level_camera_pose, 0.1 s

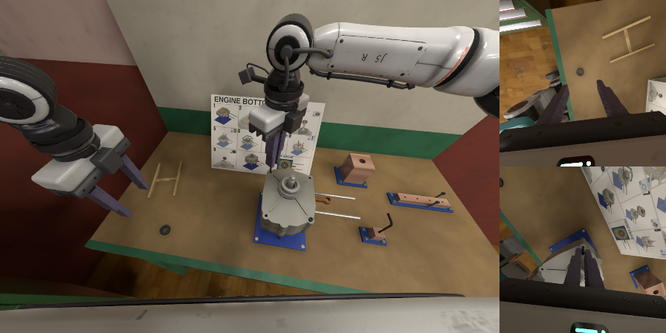R 61 335 295, 1 100 -1, 73 0 68, 8. L -277 355 193, 0 100 0, 15 0 99, 62. Base. Camera 551, 0 77 63, 100 0 0
R515584324501600499573500568008 L431589298500600500515500599062 B500500500

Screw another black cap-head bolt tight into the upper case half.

R515586324501600499573500568000
